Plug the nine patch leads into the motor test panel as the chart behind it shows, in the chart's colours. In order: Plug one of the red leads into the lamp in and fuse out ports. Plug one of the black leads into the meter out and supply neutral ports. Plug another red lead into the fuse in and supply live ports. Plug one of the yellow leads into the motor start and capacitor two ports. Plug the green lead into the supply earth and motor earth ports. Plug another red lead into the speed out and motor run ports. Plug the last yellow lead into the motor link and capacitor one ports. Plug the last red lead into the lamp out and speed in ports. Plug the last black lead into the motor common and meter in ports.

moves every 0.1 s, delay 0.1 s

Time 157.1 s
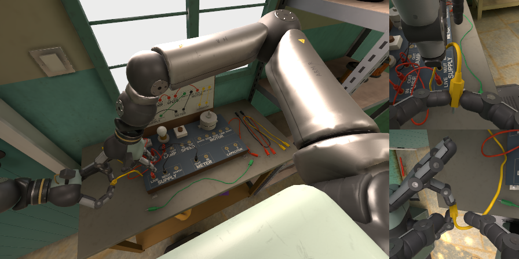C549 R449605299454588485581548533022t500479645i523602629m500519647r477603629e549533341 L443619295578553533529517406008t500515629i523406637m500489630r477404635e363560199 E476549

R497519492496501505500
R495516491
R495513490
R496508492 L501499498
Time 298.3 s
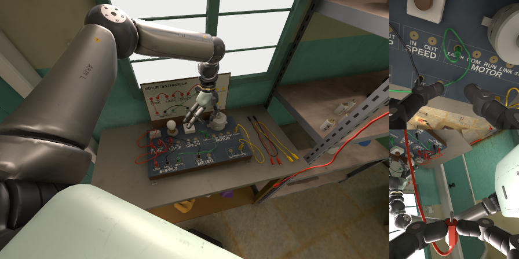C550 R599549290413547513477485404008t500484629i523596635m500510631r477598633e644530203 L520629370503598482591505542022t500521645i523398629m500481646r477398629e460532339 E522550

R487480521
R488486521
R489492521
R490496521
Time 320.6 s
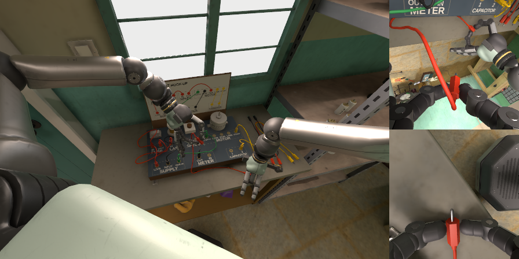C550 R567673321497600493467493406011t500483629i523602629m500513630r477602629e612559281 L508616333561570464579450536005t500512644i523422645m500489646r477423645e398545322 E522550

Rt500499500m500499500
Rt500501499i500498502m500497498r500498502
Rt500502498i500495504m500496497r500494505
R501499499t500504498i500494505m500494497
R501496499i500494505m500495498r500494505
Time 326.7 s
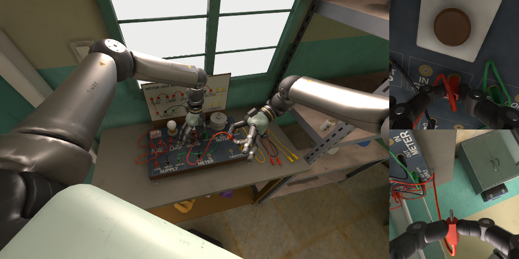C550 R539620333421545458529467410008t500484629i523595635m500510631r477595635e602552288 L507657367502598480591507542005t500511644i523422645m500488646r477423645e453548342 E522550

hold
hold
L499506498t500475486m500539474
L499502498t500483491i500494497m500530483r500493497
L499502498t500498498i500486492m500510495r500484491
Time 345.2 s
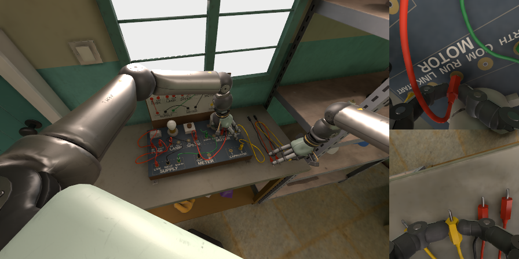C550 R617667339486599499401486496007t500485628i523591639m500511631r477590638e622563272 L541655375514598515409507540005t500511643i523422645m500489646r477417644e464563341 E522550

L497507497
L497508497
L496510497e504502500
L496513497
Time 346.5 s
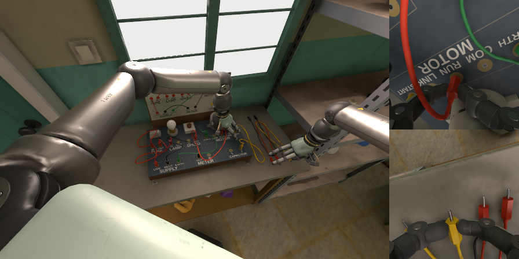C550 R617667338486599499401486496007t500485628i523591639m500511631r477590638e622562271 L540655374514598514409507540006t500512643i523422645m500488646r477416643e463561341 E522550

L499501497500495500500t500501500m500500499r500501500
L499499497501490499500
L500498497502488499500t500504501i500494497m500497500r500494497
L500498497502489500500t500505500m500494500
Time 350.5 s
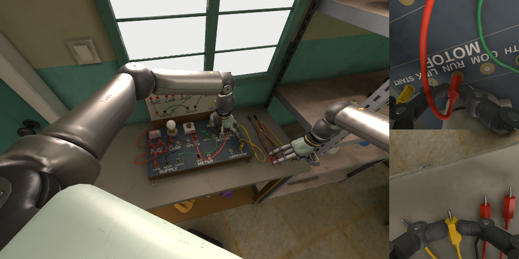C550 R617667338486599499401486496007t500485629i523591639m500510630r477590638e622562270 L540653373512597519403507523005t500512644i523421645m500490646r477422645e463562340 E522550

hold
hold
L499500500
hold
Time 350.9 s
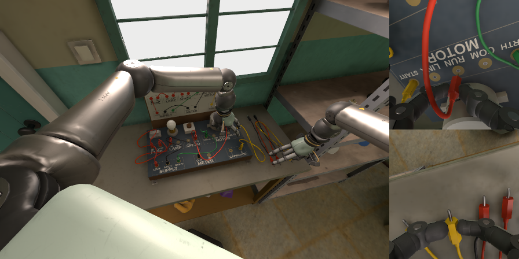C550 R617667338486599499401486496007t500485629i523591639m500510630r477590638e622562271 L540650373512597520403507523005t500512644i523421645m500489646r477422645e463560341 E522550

hold
L499499499499500499500
L498501500496500497500
L497502502494500495500
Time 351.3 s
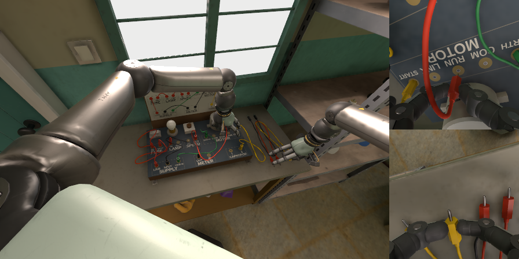C550 R617667338486599499401486496007t500485629i523591639m500510630r477590638e622562271 L540650373512597519403508523005t500512644i523421645m500489646r477422645e463560340 E522550

L497501502496500496500
hold
L499500498
hold
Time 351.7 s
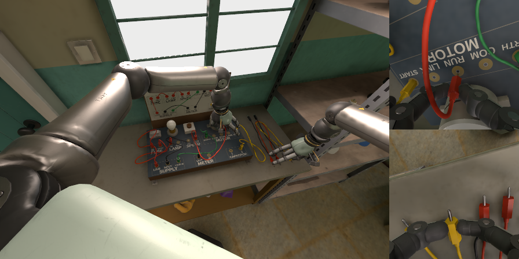C550 R617667338486599499401486496007t500485629i523591639m500510630r477590638e622562270 L540651374517598513404514523005t500512644i523421645m500489646r477422645e460562340 E522550

hold
hold
L499500499
hold
L499500498
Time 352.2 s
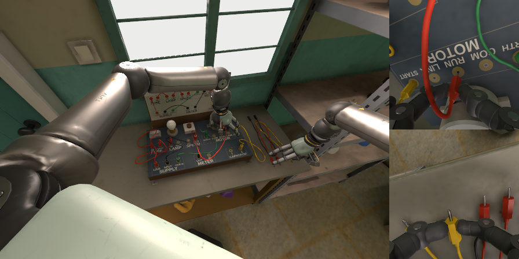C550 R617667338486599499401486496007t500485629i523591639m500510630r477590638e622562271 L540651374517598513404514523005t500512644i523421645m500489646r477422645e460562341 E522550

hold
L499499499
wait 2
L499500500
L499501500
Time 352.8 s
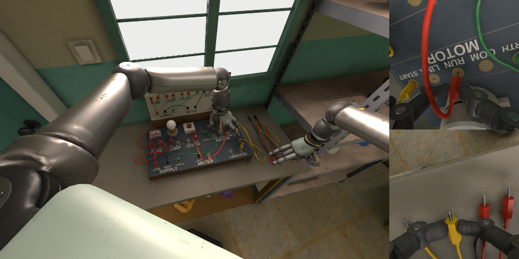C550 R617667338486599499401486496007t500485629i523591639m500510630r477590638e622562271 L540651373517598513404514523005t500512644i523421645m500489646r477422645e460562341 E522550

L499503499
L499504499
L499505499
L499506499
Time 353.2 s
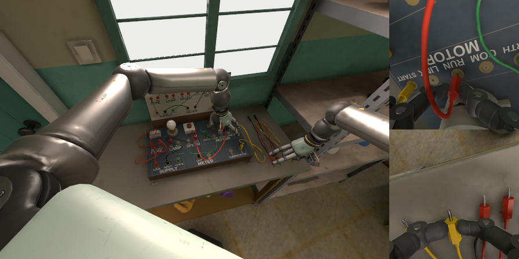C550 R617667338486599499401486496007t500485629i523591639m500510630r477590638e622562271 L540653374517598513404514523005t500512644i523421645m500489646r477422645e460563341 E522550

L499507499
L499509499
L499510499
L498511499
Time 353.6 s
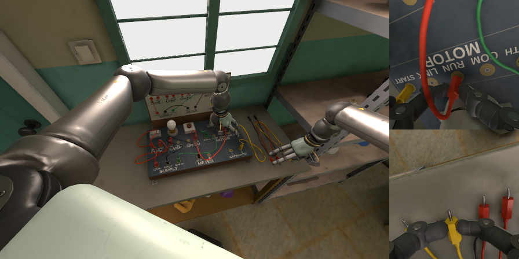C550 R617667338486599499401486496007t500485629i523591639m500510630r477590638e622562271 L540655374517598514404514523005t500512643i523421645m500489646r477422645e461564341 E522550

L498513498e505504499
L498514498
hold
hold
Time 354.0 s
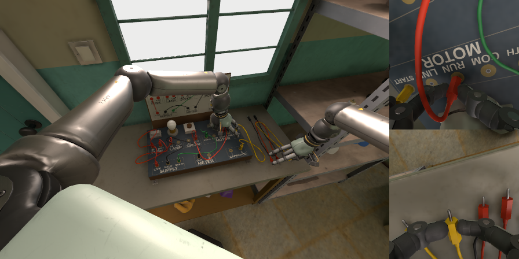C550 R617667339486599499401486496007t500485629i523591639m500510630r477590638e622563272 L540656375518597514404514523005t500511643i523421645m500488646r477422645e461564341 E522550

hold
L498514498
L498515498
L498517498
L498518498
hold
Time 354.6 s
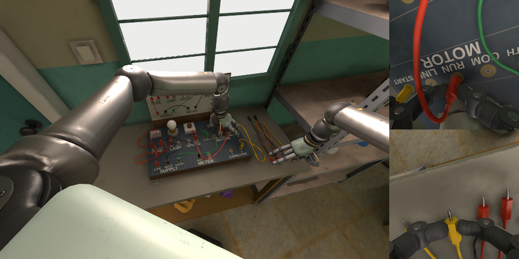C550 R617667339486599499401486496007t500485629i523591639m500510630r477590638e622563272 L541656375518597514404514523005t500510642i523421645m500488645r477422645e461564342 E522550

hold
L498519498
L498520497
L498522497
L498523497
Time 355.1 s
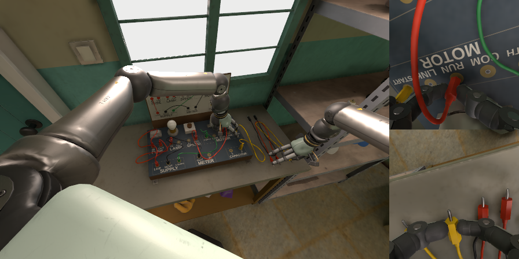C550 R617667339486599499401486496007t500485629i523591639m500510630r477590638e622563273 L541656376518597515404514523005t500510642i523421645m500487645r477422645e461565342 E522550

hold
hold
L498517497
L498511497
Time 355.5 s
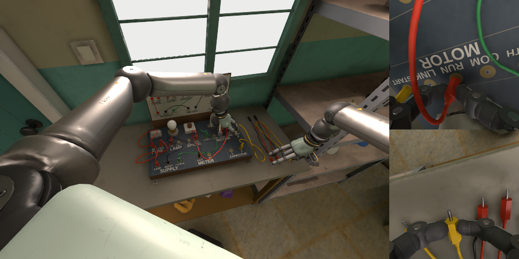C550 R618667339486599499401486496007t500485629i523591639m500510630r477590638e622563273 L541656376518597515404515523004t500509641i523421645m500487645r477422645e461565342 E522550

L499506498
L499501498
L499496498
L499493498
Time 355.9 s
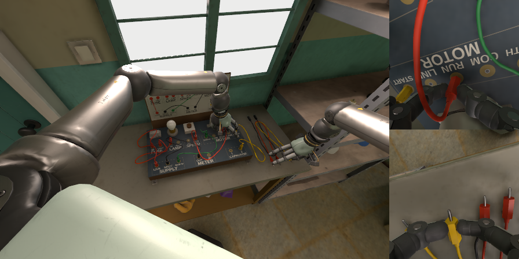C550 R617667338486599499401486496007t500485629i523591639m500510630r477590638e622563271 L540655374517598513404514523005t500510642i523421645m500488645r477422645e460564341 E522550

L499493499
L499494499
hold
hold
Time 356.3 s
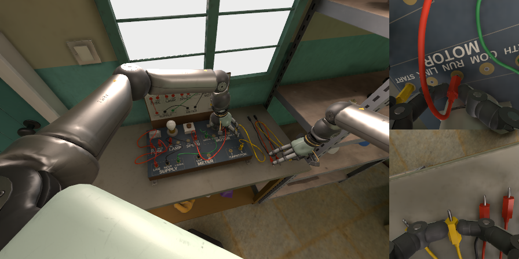C550 R617667338486599499401486496007t500485629i523591639m500510630r477590638e622562270 L540654374517598513404514523005t500512643i523421645m500489646r477422645e460563340 E522550

L499499499
L499500499
L499501499
L499502499
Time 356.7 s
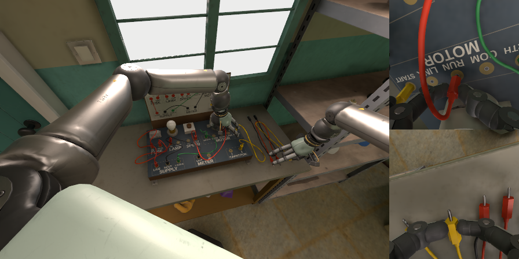C550 R617667338486599499401486496007t500485629i523591639m500510630r477590638e622562271 L540654374517598514404514523005t500512643i523421645m500489646r477422645e460563341 E522550

L498503499
hold
L498505499
L498506498
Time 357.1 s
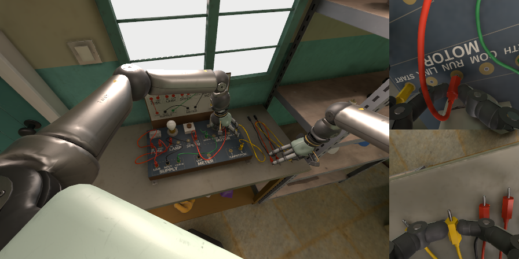C550 R617667338486599499401486496007t500485629i523591639m500510630r477590638e622563271 L540654374517598514404514523005t500511643i523421645m500489646r477422645e460564341 E522550

L498506498t500474485m500539474
L498507498
L497509498
L497511498
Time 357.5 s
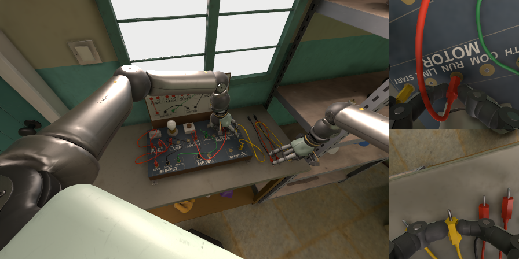C550 R617667338486599499401486496007t500485629i523591639m500510630r477590638e622563271 L540655374517597514404514523005t500511643i523421645m500488646r477422645e460564341 E522550

L497511498
L497511498
Lt500476487m500541473
hold
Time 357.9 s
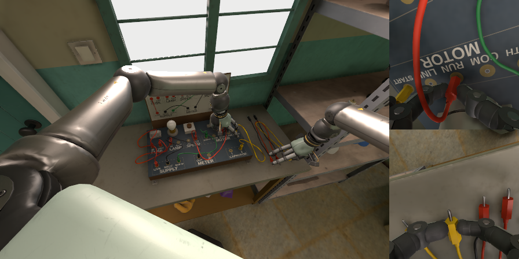C550 R617667339486599499401486496007t500485629i523591639m500510630r477590638e622563272 L540656375518597514404514523005t500510642i523421645m500488646r477422645e460564341 E522550

hold
L496513497
L496515497
Rt500503499m500498499 L496517497
L496519497
L497517498
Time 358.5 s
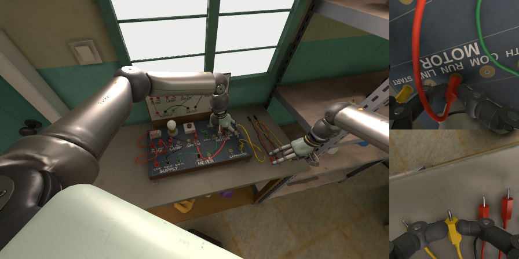C550 R617667339486599499401486496007t500485629i523591639m500510631r477590638e622563272 L540657375518597514404514523005t500510642i523421645m500488646r477422645e460565341 E522550

L496519498
L496521498
L496523497
L496524497
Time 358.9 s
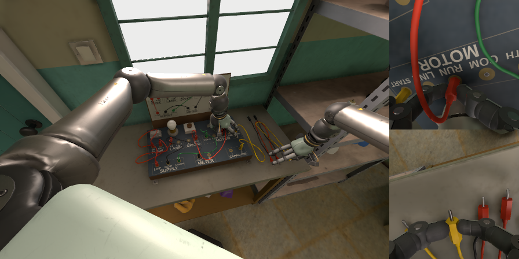C550 R617667339486599499401486496007t500486629i523591639m500511631r477590638e622563273 L540657375519597515404515523005t500510642i523421645m500487645r477422645e460566342 E522550

L496525497
L497525497
L497525497
hold
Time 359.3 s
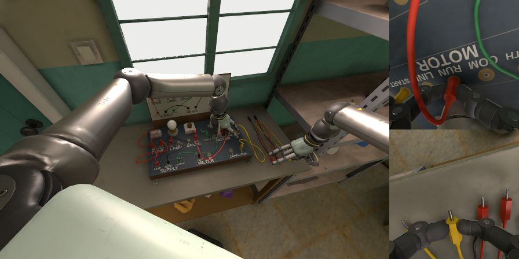C550 R618667340486599499401486496007t500486629i523591639m500511631r477590638e622563273 L540658376519597515404515523004t500509641i523421645m500487645r477421644e460566342 E522550

hold
R499490505t500503498m500493496 L499513498t500489495m500523490r500501500
R498479509501500501500t500506497i500503498m500489494r500498502 L501503499t500501500m500501500r500501500
R496472512504497501500t500507496i500501499m500487492r500496503 L501502499r500499500
R495469511506495501500i500499500r500494504 Lm500499500r500499500
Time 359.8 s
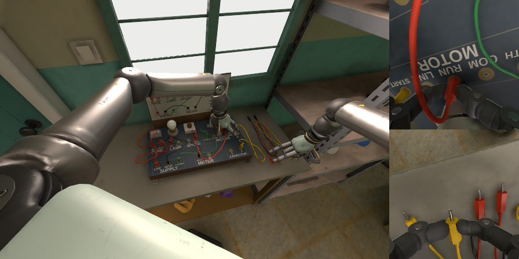C550 R617663341486599500401486496006t500486629i523591639m500510631r477590638e622561273 L540657375518597514404514523006t500510642i523421645m500486645r477421644e460565341 E522550

R494463512508494502500t500508496i500498501r500493504e507479493 Lt500499500
R494461515508494502500i500495503m500487492r500493504 L500500498t500501500r500501500
R494462517508494501500i500493504r500494503 L501491499m500499500
R493461520508494501500 L501479499t500501500
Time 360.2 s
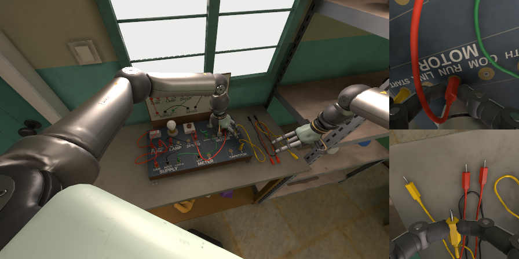C550 R614646348483598510402485485006t500486629i523588640m500510631r477582643e625550268 L539657374517598513404514523010t500512642i523421645m500485645r477420644e460565341 E522550

R492462521508494501500i500495503r500497501 L500467499e500482502
R492462521508494501500i500495502r500498501 L498461498i500498499r500498500e500477502
R492462520508494501500 L498461498t500503502i500488493m500499501r500490495
R492461520509494500500 L499463499t500505503i500483489m500498501r500486492
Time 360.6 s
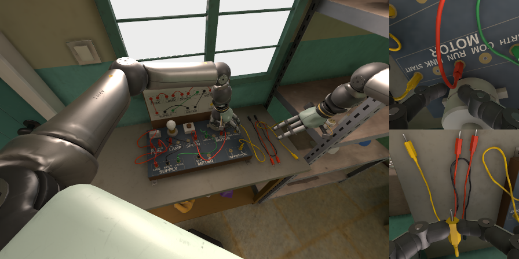C550 R612632356480596519404485475006t500486629i523582643m500510631r477579645e624545268 L540645374517598514404514523012t500513642i523420645m500484645r477420644e459558341 E522550

R493461518509495500500i500497501r500499500 L499470499499500500500t500506503i500483489m500498501r500487492e502481500
R494459515509495500500 L499477499t500505502i500488491r500488491e504479499
R495457511509494500500t500509495m500484490 L499486499i500493494m500499500r500490493e504486499
R496456509509494500500t500511494m500482488 Li500497497m500499500r500492494
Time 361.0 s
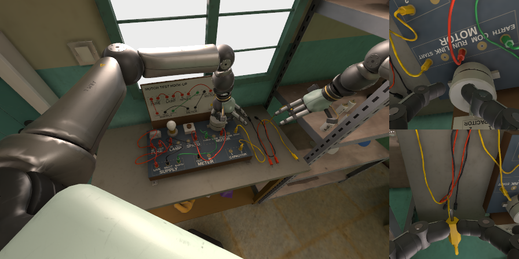C550 R609615364478593530407489466006t500486629i523578645m500510631r477577645e624538267 L540632374517598513404514523018t500518644i523401633m500482646r477405635e458549341 E522550

R497455508509495499500t500512492m500479485 Lt500502500i500498498
R497456506509495499500t500514491m500477483
R497456504508495499500t500515490m500475481
R497455503508495499500t500516489m500474479e498482494 Li500495495
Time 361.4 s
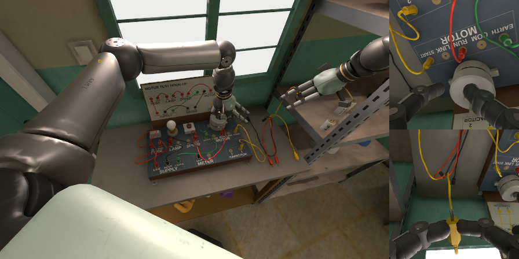C550 R608593369476588541410496456005t500487629i523578645m500510631r477577645e625530263 L540630374517598513404514523021t500520645i523403634m500481646r477398629e458548341 E522550

R497455503509494499500t500513492i500499501m500478484r500499501e498482493
R498456502509495499500t500510494i500496502m500483489r500497502
R498454502509495499500t500507496i500497501m500487492r500497501
R498455501509495498500i500499500r500499500
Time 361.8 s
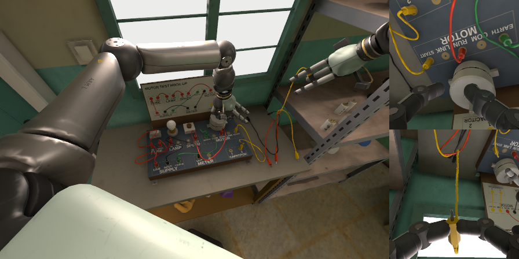C550 R607576371474583549413503450005t500487629i523577646m500510631r477577646e625523259 L540630374517598513404514523022t500521645i523402633m500481646r477397629e458548341 E522550

R498456501509495498500i500502499m500487491r500501499
R498454500509495498500
R498454500509496498500
R499456499509496498500
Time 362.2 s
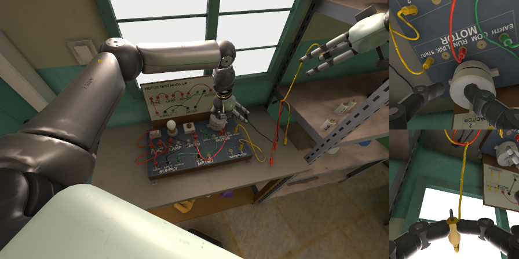C550 R607554372472576558418513444005t500486629i523576645m500510631r477576646e625516255 L540630374517598513404514523022t500521645i523402633m500481646r477397629e458548341 E522550

R499459499509496497500
R499463499509496497500
R499467499509496497500
R499472498509496497500
